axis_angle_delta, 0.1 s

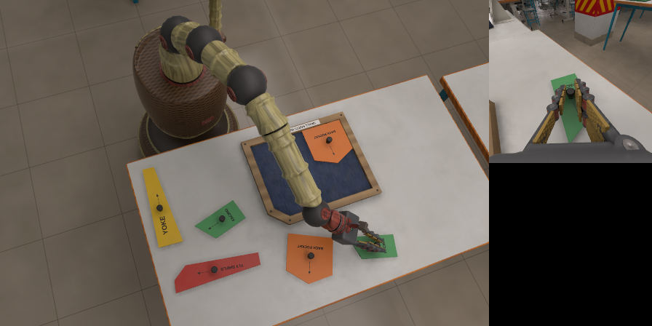R 981 148 37, 64 54 -54, 64 -76 0, 18. Base. Camera 896 -401 1346, -27 25 -93, 57 82 6

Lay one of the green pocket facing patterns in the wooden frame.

position: 0.0 0.0 0.5; gripper: 0.0
base: 0.0 0.0 0.0
